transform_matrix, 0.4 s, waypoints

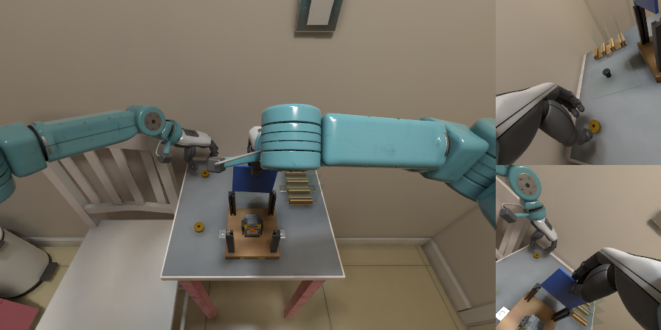R 471 -16 201, 7 8 -99, 100 0 7, 0, tips 15 40 124, 23 53 125, 6 53 125. L 620 135 57, 0 0 -100, -58 82 0, 35, tips 15 -22 124, 24 -72 125, 7 -71 125. Base. Head 0 48. Camera 164 0 555, 67 0 -74, 0 -100 0
right matrix: -0.008 0.998 0.070 0.471 0.996 0.002 0.084 -0.016 0.084 0.071 -0.994 0.201; gripper: 0.000; thumb: 0.015 0.040 0.124; index: 0.023 0.053 0.125; middle: 0.006 0.053 0.125
left matrix: -0.817 -0.577 0.002 0.620 -0.577 0.817 -0.002 0.135 0.000 -0.003 -1.000 0.057; gripper: 0.035; thumb: 0.015 -0.022 0.124; index: 0.024 -0.072 0.125; middle: 0.007 -0.071 0.125
base: 0.000 0.000 0.000
head: 0.000 0.838

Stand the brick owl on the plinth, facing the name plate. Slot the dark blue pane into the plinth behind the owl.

right matrix: -0.013 0.998 0.059 0.470 0.996 0.008 0.085 -0.018 0.084 0.060 -0.995 0.194; thumb: 0.017 0.059 0.116; index: 0.022 0.044 0.121; middle: 0.005 0.045 0.121
left matrix: -0.817 -0.577 0.002 0.620 -0.577 0.817 -0.002 0.135 0.000 -0.003 -1.000 0.058; middle: 0.007 -0.072 0.125
head: 0.002 0.837
